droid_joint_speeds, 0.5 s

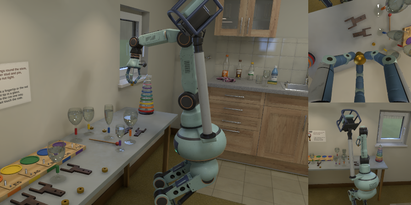R joints 29 -11 104 17 77 -54, 331 -109 322, 8 17 -98, 92 36 14, 23, tips 0 -20 146, 18 10 145, -16 10 145. Torso joints 154. Base. Camera 244 1582 611, -4 -97 -24, -100 3 4

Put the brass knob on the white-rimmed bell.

[0.62, 0.27, -0.42, 0.04, 0.37, -0.73, 0.94, 0.000, 0.000, 0.000, 0.000, 0.000, 0.000, 0.000, 0.000, 0.000, 0.000, 0.000, 0.000, 0.000]
